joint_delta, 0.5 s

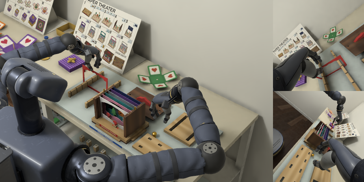R joints 97 51 -92 95 119 -65 -43, 528 -160 993, 0 0 -100, 13 99 0, 28, tips 15 25 125, 24 68 126, 6 68 125, -10 40 66, -22 39 59. L joints 83 52 -78 82 68 -57 26, 683 307 959, 7 -1 -100, -99 13 -7, 16, tips 15 -31 124, 23 -62 125, 6 -62 125, -10 -40 66, -22 -39 59. Torso joints 644. Base. Camera -488 -757 2066, 64 45 -62, 57 -82 -1

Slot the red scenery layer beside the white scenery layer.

R500500500499500500499500t500501500i500500500m500500500r500500500l500500500 L471500496501477530513501t500500500i500501500m500500500r500500500l501500500 B500500500
